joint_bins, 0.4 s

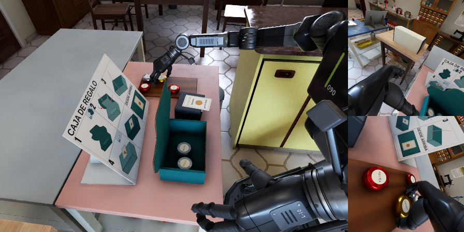R joints 44 54 -36 59 80 -49 -57, 577 -513 30, 19 -26 -95, 80 59 0, 69, tips 15 5 124, 24 89 126, 6 89 125, -10 40 66, -22 40 59. L joints 49 63 -17 131 65 -90 107, 440 247 336, 33 -65 -68, -76 -61 21, 96, tips 15 12 123, 21 -106 124, 4 -106 125, -13 -107 122, -28 -104 102. Torso joints 307. Base. Camera 523 415 687, -1 -70 -71, -100 3 -2

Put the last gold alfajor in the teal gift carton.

128 128 128 128 128 128 128 150 128 134 128 128 124 128 128 122 128 128 128 128 128 128 128 128 128 128 128 128 128 128 255 128 128 128 128 128 128 128 128 128 128 128 128 128 128 128 128 128 128 128
